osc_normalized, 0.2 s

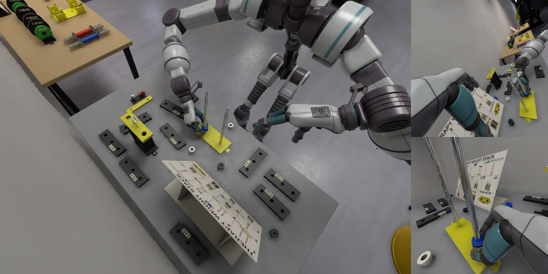R 583 -63 30, -29 55 -78, 86 50 3, 17, tips 25 30 153, 23 78 154, 9 56 79. L 597 263 385, 18 -24 -95, -59 75 -30, 119, tips 21 14 152, 30 -130 154, 6 -130 154. Base. Camera 983 302 881, -38 -33 -87, -70 72 3

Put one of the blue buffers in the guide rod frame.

[0.000, 0.000, 0.000, 0.000, 0.000, 0.000, 0.96, 0.000, 0.000, 0.000, 0.000, 0.000, 0.000, 0.000, 0.000, 0.000, 0.000, 0.000, 0.000, 0.000, 0.000, 0.000, -1.00, 0.000, 0.000, 0.000, 0.000, 0.000, 0.000, 0.000, 0.000, 0.000, 0.000, 0.000, 0.000]
